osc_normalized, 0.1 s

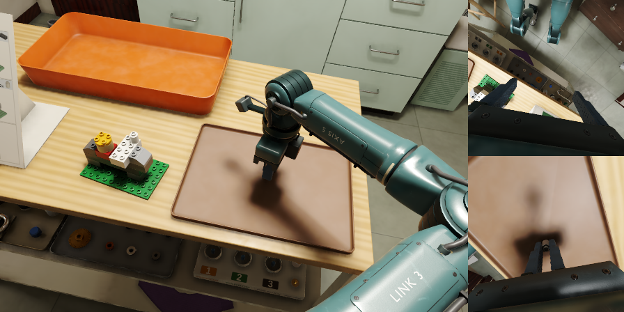R 441 -392 38, 0 0 -100, 79 -61 0, 14. L 332 119 217, 0 0 -100, 0 100 0, 110. Base. Camera 57 -202 589, 61 -17 -78, -19 -98 7

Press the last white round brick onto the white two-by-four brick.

[0.004, 0.022, 0.108, 0.001, -0.001, 0.014, 0.99, 0.000, 0.000, 0.000, 0.000, 0.000, 0.000, -1.00, 0.000, 0.000, 0.000]
